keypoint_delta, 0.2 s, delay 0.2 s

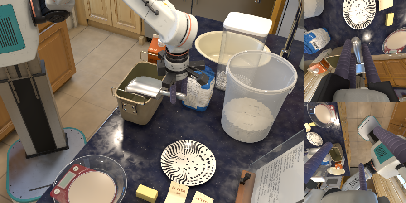R -454 383 773, 0 100 0, -95 0 -30, 116. L 76 658 721, 4 100 8, -43 9 -90, 31. Camera 963, 0 69 72, 100 0 0

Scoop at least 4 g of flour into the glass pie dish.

R500500500500500501500500501 L568445540538496512509502459
